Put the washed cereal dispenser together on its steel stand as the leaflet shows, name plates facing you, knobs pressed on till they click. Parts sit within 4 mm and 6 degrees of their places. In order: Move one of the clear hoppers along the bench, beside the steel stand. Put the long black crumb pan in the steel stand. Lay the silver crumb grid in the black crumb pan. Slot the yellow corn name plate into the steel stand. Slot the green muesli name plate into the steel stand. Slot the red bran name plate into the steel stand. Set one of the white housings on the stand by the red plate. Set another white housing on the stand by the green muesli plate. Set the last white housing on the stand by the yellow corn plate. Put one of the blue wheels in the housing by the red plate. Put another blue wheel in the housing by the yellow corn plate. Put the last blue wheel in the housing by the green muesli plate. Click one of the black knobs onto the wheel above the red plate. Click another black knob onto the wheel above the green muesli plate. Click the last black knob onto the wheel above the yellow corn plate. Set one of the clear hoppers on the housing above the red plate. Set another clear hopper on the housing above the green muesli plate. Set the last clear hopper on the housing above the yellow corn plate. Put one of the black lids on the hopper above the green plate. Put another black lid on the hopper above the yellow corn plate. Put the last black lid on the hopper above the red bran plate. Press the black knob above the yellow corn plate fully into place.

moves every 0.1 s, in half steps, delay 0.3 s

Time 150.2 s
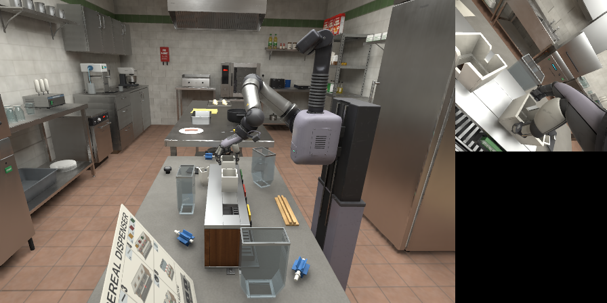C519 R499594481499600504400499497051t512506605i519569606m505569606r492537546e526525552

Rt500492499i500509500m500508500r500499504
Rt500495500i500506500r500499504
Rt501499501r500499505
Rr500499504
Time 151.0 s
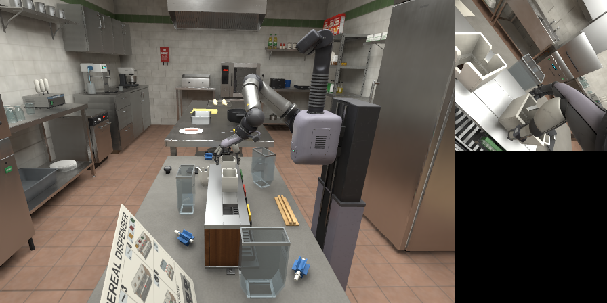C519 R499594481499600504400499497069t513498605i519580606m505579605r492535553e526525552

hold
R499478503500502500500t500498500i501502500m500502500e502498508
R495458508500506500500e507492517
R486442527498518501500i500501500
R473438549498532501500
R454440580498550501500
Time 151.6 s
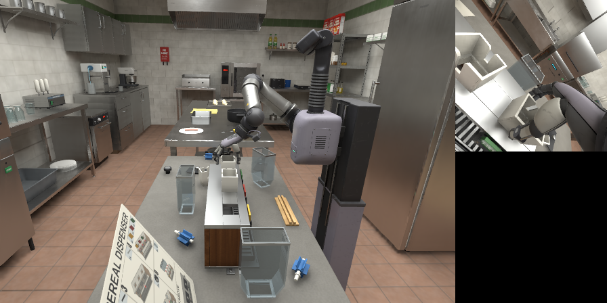C519 R499594481499600504400499497069t512499604i520580606m505580605r492534555e526525552

R439448606499562498500e519488552
R431462624497572499500e512498556
R427482632497574499500e505506553
R427518629498576501500e497518541
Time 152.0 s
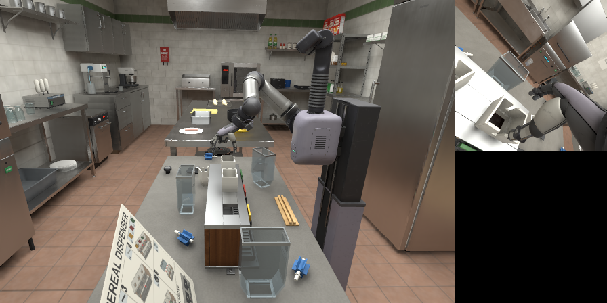C519 R494583490499600503401499515071t512497604i520581606m505581605r492534555e529522557

R431554624500576500500e485528530
R438588611500578500500e473542514
R446610597501578502500e463552501
R454622580499574503500e458560492
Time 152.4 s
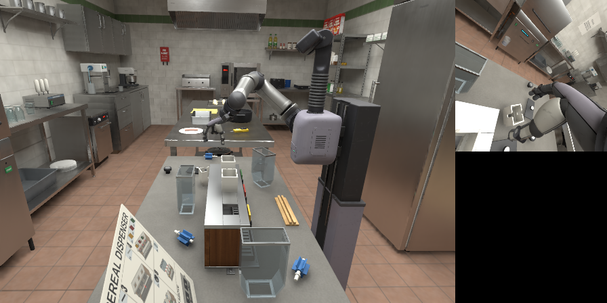C519 R483582510501600501415500553071t512497604i520581606m505581605r492534555e530522566

R462620566499568503500e457562486
R473606549499554503500e464556486
R483588533501540502500e471548487
R491572519
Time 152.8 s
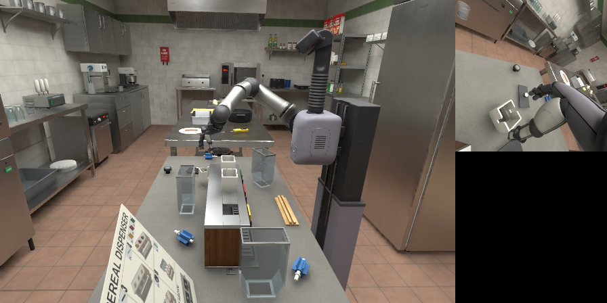C519 R474599525501600500444501583071t512497604i520581606m505581605r492534555e525530567

R496560509501512502500
R499544503
R502528499
hold
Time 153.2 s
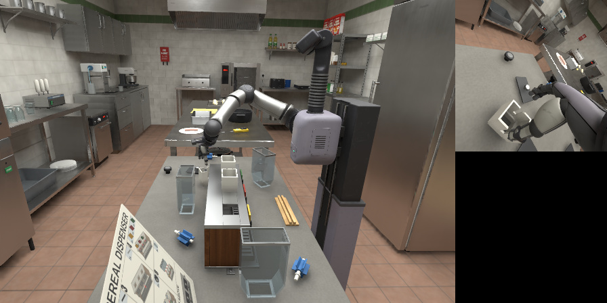C519 R471612531500600500462500593071t512497604i520581606m505581605r492534555e520538565

hold
hold
hold
hold
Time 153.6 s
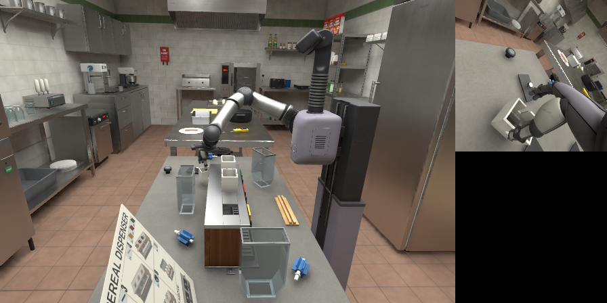C519 R470618531500600500464500593071t512497604i520581606m505581605r492534555e519540564

R502514496500498500500
R503528494502496499500
R503540494
R501540495
R501532497e492522498
R501524497
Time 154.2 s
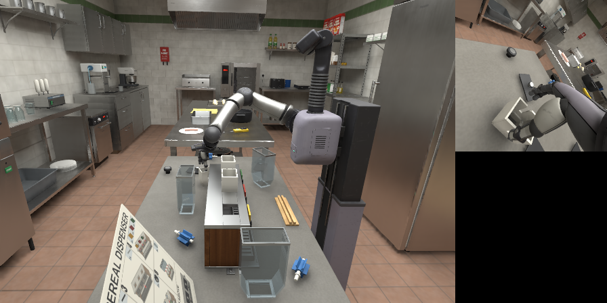C519 R470619531500600500464500593071t512497604i520581606m505581605r492534555e518541563

hold
hold
hold
hold
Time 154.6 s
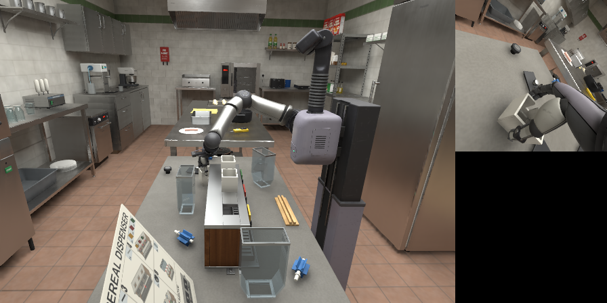C519 R470625530500600501463500593071t512497604i520581606m505581605r492534555e517544562

Rt500504500i500497500m500496500
Rt500505500i500496500m500495500
Rt500505500
Rt500505500i500497500m500495500
Rt500505500i500496500m500495500
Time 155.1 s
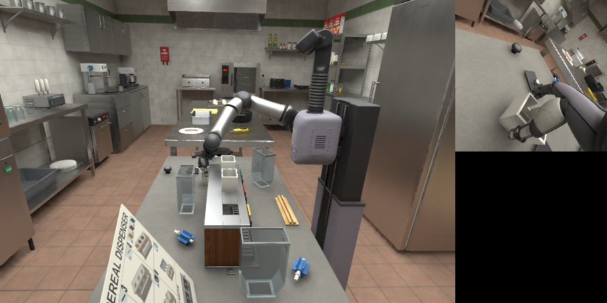C519 R470626530500600501463500593067t512499605i520579606m505579605r492534555e517545562

Rt500505500m500495500
Rt500504500i500496500m500495500
Rt500504500i500496500m500495500
Rt500499500i500496500m501500500
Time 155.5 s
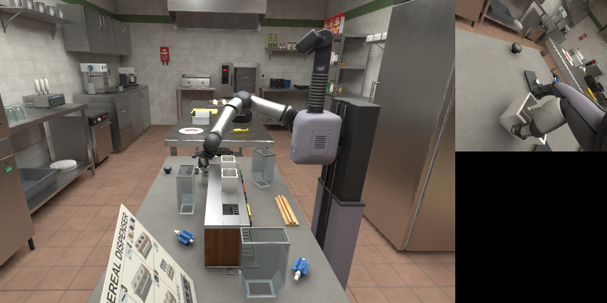C519 R470626530500600501463500593056t513506605i520575606m505573605r492534555e517545562

Ri500496500
Rt500501500i500501500m500499500
Rt501516499i500495500m500492499r500500499
Rt502530495i499489499m499486497r500500497
Rt503537491i499483498m499482495
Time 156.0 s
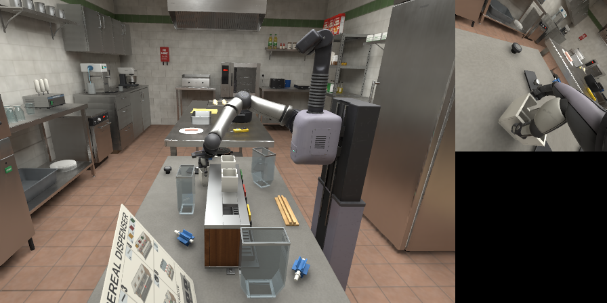C519 R470626530500600501463500593052t513506605i520571606m505571606r492534555e517545562

Rt502535491i499482497r500500498
Rt502535490i499480497m500480495r500500498
Ri499481497r500500498
Rr500500498
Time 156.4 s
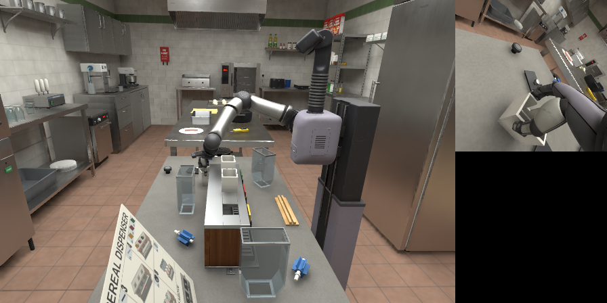C519 R470626530500600501463500593048t513509605i520571606m505570605r492534553e517545562

hold
Rt503536490r500500498
hold
R502486499
R501462497500498500500r500501499
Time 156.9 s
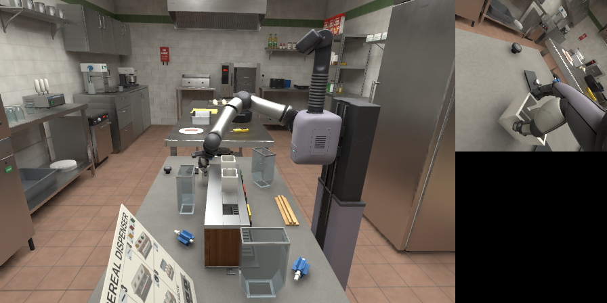C519 R470626530500600500463500593048t513510605i520570605m506570605r492534550e517545562

R499430494500488500500
R494400485500472500500e527448521
R491372477500454500500r500501499e535436528
R488350468500440500500e542432531
R485334462500432500500e547430533
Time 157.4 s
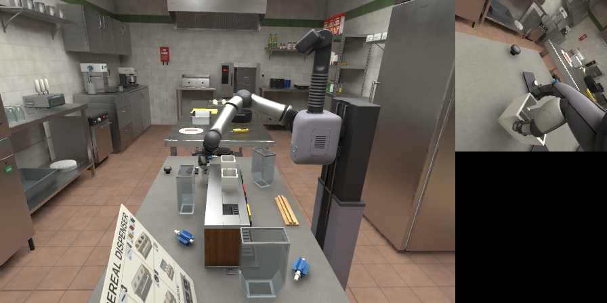C519 R470623530500600500462500593048t513510605i520570605m506570605r492535548e518543563

R483326459500428500500e548438530
R483326459500426500500e545446525
R483330459500428500500e540456521
R486348464500436500500e530466512
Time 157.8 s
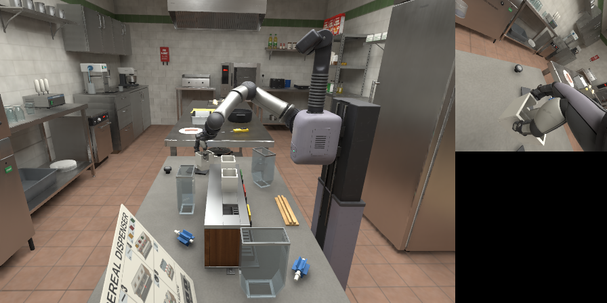C519 R468601526500600500437500578048t513510605i520570605m506570605r492536547e523532567

R487376470500448500500e522476506
R492412479500464500500e513486502
R495450487501478502500
hold
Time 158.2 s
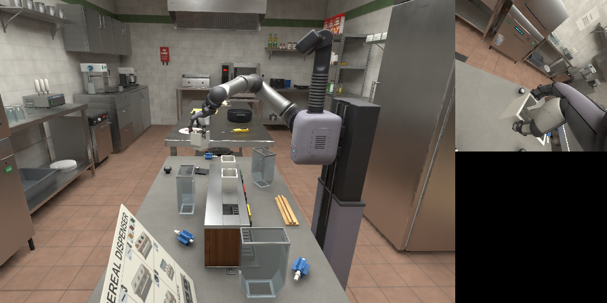C519 R465574520501600500413501548048t513510605i520570605m506570605r492536547e530525571

R501492497
hold
hold
B500501501
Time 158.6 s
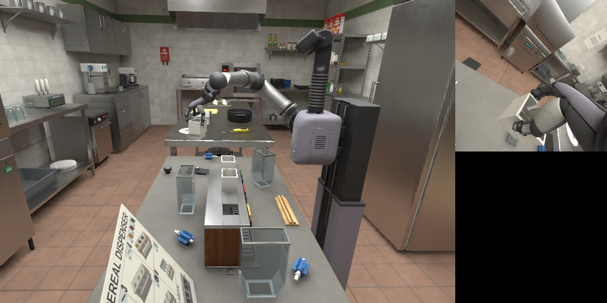C519 R464563517500600500406500534048t513510605i520570605m506570605r492536547e532523571

B498507506
B494517515
B489530527
B485542538
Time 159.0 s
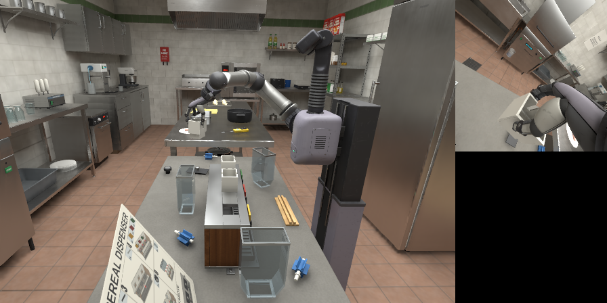C519 R464563517500600500406500533048t513510605i520570605m506570605r492536547e532523571

B482552546
B479558552
B478561555
B477562556
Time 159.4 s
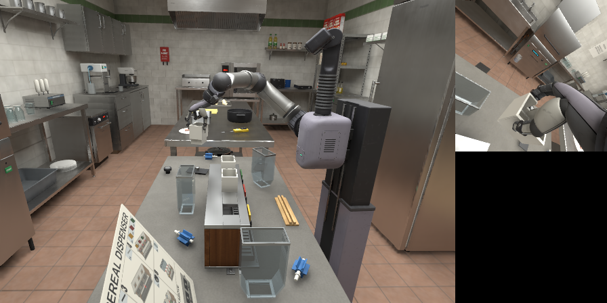C519 R468563498500600500404500527048t513510605i520570605m506570605r492536547e532523555

B478560554
B480555550
B483547543
B487537534
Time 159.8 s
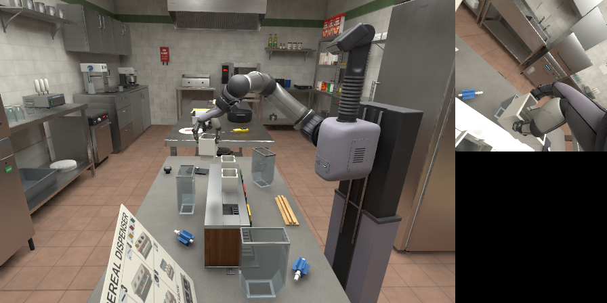C519 R484563447500600500400500510048t513510605i520570605m506570605r492536547e536523520

B491525523
B496512511
hold
hold
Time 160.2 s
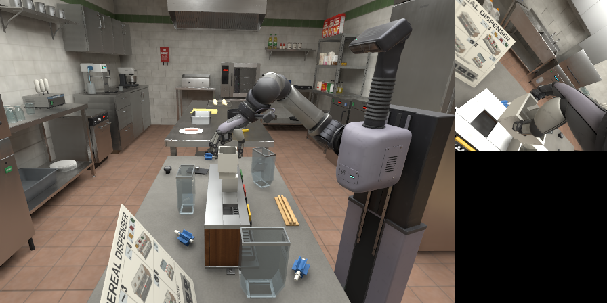C519 R500563415500600501400500498048t513510605i520570605m506570605r492536547e543523492

hold
hold
hold
hold
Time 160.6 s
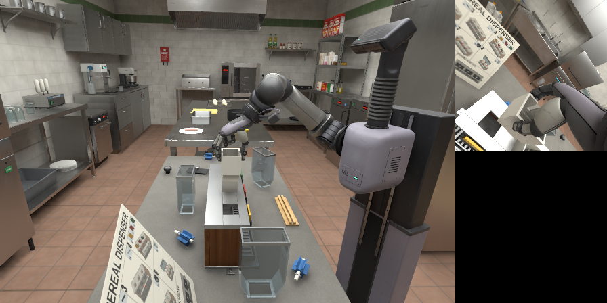C519 R501563414500600500400500497048t513510605i520570605m506570605r492536547e545523488

hold
R502522496
R507548491
R508580486
